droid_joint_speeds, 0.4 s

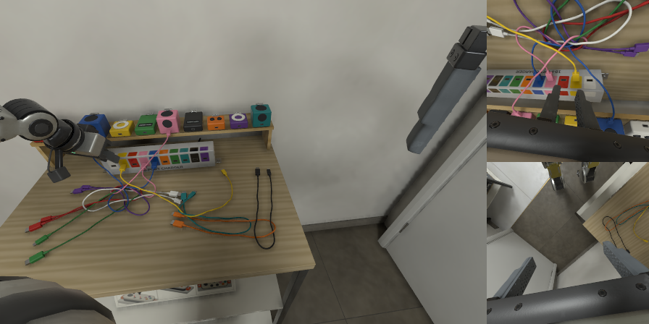R joints 133 34 -95 109 -50 97 -105, 325 -103 392, 0 0 -100, 0 100 0, 110. L joints 52 107 -76 107 81 -36 24, 361 555 121, 48 12 -87, -25 97 0, 25. Torso joints 464. Base. Head 25 42. Camera 115 35 504, 67 31 -67, 42 -91 0

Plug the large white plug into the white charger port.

[0.00, 0.00, 0.00, 0.00, 0.00, 0.00, 0.00, 0.00, 0.22, 0.25, -0.15, 0.28, 1.07, -0.11, -2.02, 0.77, 0.000, 0.000, 0.000, 0.000, 0.00, 0.00]
